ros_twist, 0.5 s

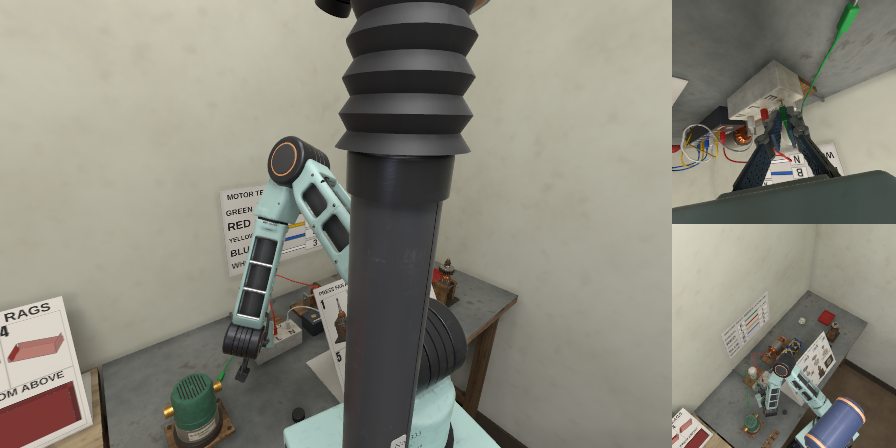R 499 115 90, 76 -24 -61, 30 95 0, 11. Base. Camera -214 242 671, 84 -43 -34, -45 -89 2

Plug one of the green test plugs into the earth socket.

twist: {linear: {x: 0.001, y: -0.001, z: -0.021}, angular: {x: 0.00, y: 0.00, z: 0.00}}
gripper: {position: 0.000}
cmd_vel: {linear: {x: 0.000, y: 0.000}, angular: {z: 0.000}}
